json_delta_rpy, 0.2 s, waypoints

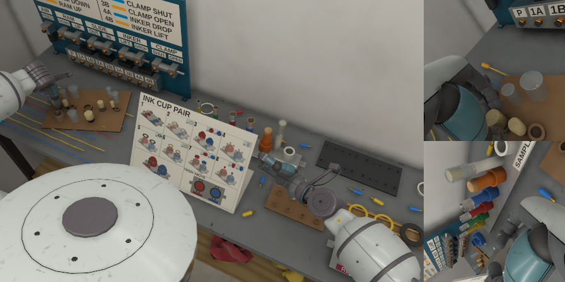R 631 4 190, -2 97 26, 45 24 -86, 11, tips 24 36 133, 26 80 136, 9 55 93. L 511 843 50, 0 0 -100, -37 -93 -1, 28, tips 21 -33 153, 34 -81 155, 9 -82 155. Base. Camera 40 -209 1059, 51 33 -80, 55 -84 1

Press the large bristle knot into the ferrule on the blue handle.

{"right": {"position": {"x": 0.2, "y": 0.3, "z": 0.0}, "rotation": {"roll": 0.0, "pitch": 0.2, "yaw": 0.0}, "thumb": {"thumb_x": 0.1, "thumb_y": 0.7, "thumb_z": 0.0}, "index": {"index_x": 0.0, "index_y": 0.0, "index_z": -0.1}, "middle": {"middle_x": 0.0, "middle_y": 0.0, "middle_z": 0.1}}, "left": {"grip": 0.16, "thumb": {"thumb_x": 0.0, "thumb_y": -4.0, "thumb_z": 0.0}, "index": {"index_x": 0.0, "index_y": 7.0, "index_z": 0.0}, "middle": {"middle_x": 0.0, "middle_y": 5.0, "middle_z": 0.0}}, "base": {"forward": -0.1, "left": 0.0, "turn_left": 0.0}}
